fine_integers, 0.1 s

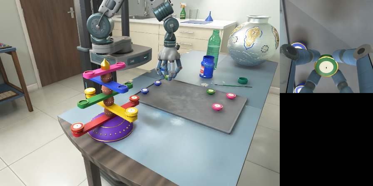R 371 58 81, 1 1 -100, 80 -60 0, 36, tips 0 -28 156, 28 0 157, 0 27 157, -27 0 157. Base. Camera 913 -748 458, -61 66 -45, 73 68 -1
37084,5757,8145,-28121,-13959,-118,3637,0,-2825,15638,2818,0,15658,0,2712,15704,-2727,0,15703,0,0,0

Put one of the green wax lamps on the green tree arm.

37808,977,12011,-26353,-17088,-70,2172,0,-2193,15430,1800,0,15269,0,1527,15211,-1553,0,15215,0,-1,-2
